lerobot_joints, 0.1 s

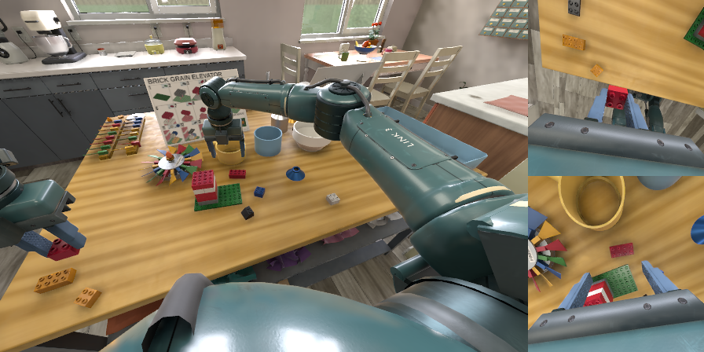R joints 93 10 -98 55 90 -82 62, 617 -84 930, 13 -5 -99, -31 -95 0, 88. L joints 122 62 -112 126 104 -87 62, 357 247 1000, 1 1 -100, 3 -100 -1, 30. Torso joints 366. Base. Head -20 44. Camera 107 -28 1298, 68 -25 -69, -34 -94 0
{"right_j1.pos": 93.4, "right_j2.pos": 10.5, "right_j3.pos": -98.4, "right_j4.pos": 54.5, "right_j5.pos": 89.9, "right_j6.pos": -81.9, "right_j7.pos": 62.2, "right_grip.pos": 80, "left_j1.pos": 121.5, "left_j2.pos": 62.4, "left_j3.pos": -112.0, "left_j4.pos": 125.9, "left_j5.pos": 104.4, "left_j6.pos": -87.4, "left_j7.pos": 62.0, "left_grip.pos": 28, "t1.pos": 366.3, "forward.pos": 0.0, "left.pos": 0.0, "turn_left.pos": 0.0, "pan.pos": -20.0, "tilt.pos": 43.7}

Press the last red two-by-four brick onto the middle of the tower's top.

{"right_j1.pos": 89.4, "right_j2.pos": 10.7, "right_j3.pos": -99.3, "right_j4.pos": 52.4, "right_j5.pos": 86.9, "right_j6.pos": -77.8, "right_j7.pos": 62.0, "right_grip.pos": 80, "left_j1.pos": 121.5, "left_j2.pos": 62.5, "left_j3.pos": -112.0, "left_j4.pos": 125.9, "left_j5.pos": 104.4, "left_j6.pos": -87.4, "left_j7.pos": 62.0, "left_grip.pos": 0, "t1.pos": 366.4, "forward.pos": 0.1, "left.pos": 0.1, "turn_left.pos": 0.0, "pan.pos": -20.0, "tilt.pos": 43.7}
